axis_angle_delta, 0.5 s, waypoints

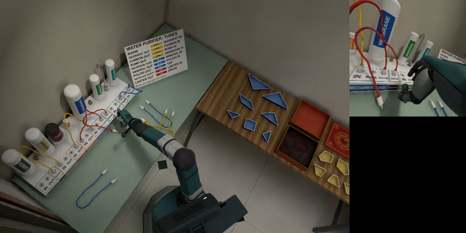R 659 97 127, 36 27 -89, 93 -20 32, 15, tips 17 26 106, 17 69 107, 6 43 74. Base. Camera -12 351 1580, 32 -33 -89, -56 -82 11

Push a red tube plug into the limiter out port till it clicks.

position: -0.5 1.7 0.1; rotation: -0.79 0.03 0.61 26.9; gripper: 1.6; thumb: 0.0 0.0 0.0; index: 0.0 0.1 0.0; middle: 0.0 0.0 0.0
base: 0.0 0.0 0.0
